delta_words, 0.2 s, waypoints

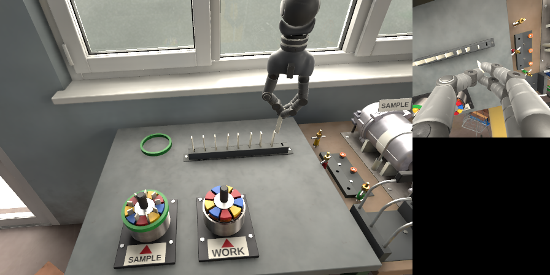R 204 380 583, 4 100 4, 97 -3 -25, 0, tips 0 -6 175, 15 7 178, -15 3 175. Base. Camera 593, -2 63 77, 100 4 0

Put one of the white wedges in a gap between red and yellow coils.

R left 26 up 2 near 32 ccw 19t500518491i500481491m500489494 B500500500
